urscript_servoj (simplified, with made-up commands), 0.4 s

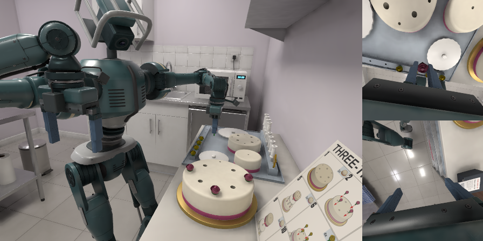R joints 112 78 -82 129 -68 109 -51, 302 -308 252, 0 0 -100, 96 29 0, 110. L joints 96 77 -96 128 91 -89 71, 347 308 120, 1 1 -100, 34 -94 0, 24. Torso joints 428. Base. Camera 724 -501 438, -55 78 -30, 81 59 4
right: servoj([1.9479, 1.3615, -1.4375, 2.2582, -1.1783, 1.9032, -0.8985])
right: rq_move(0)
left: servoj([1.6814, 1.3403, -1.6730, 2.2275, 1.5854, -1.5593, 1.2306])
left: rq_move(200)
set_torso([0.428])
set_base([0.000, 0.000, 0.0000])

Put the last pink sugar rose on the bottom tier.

right: servoj([1.9536, 1.3583, -1.4334, 2.2528, -1.1706, 1.9099, -0.8974])
left: servoj([1.7370, 0.9757, -1.7034, 2.0526, 1.6483, -1.5334, 1.4233])
left: rq_move(214)
set_torso([0.425])
set_base([0.000, 0.000, 0.0001])
